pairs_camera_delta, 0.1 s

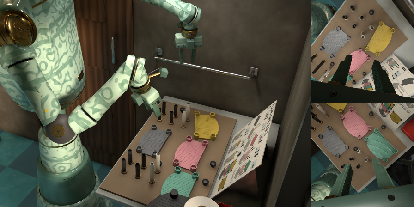R -7 23 1210, 29 62 73, 60 47 -65, 40. L 139 -189 1501, -1 81 59, 99 -7 11, 40. Base. Camera 1114, 2 -81 -59

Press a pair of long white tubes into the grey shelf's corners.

R: position x=-1 y=+17 z=+12 rotation rx=+0.1 ry=+0.0 rz=+0.0 | L: position x=+0 y=+17 z=+12 rotation rx=+0.0 ry=+0.0 rz=+0.1
